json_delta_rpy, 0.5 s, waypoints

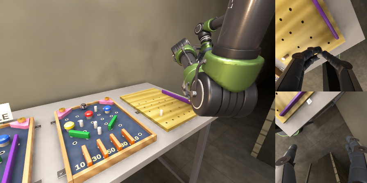R 685 -53 185, 0 0 -100, 100 0 0, 126, tips 0 -75 146, 12 74 147, -12 74 147. L 453 113 81, 0 0 -100, -15 -99 0, 1, tips 0 10 146, 12 -8 147, -12 -9 147. Base. Camera -129 412 336, 93 -5 -36, -5 -100 0

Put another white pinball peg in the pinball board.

{"right": {"position": {"x": -0.1, "y": 0.6, "z": 0.1}}, "left": {"position": {"x": -29.0, "y": 197.5, "z": 3.1}, "rotation": {"roll": 1.2, "pitch": -1.7, "yaw": 22.1}, "grip": 0.00, "thumb": {"thumb_x": 0.0, "thumb_y": -9.0, "thumb_z": -3.6}, "index": {"index_x": 0.0, "index_y": 7.9, "index_z": -3.5}, "middle": {"middle_x": 0.0, "middle_y": 7.8, "middle_z": -3.1}}, "base": {"forward": 0.1, "left": -0.1, "turn_left": 0.0}}
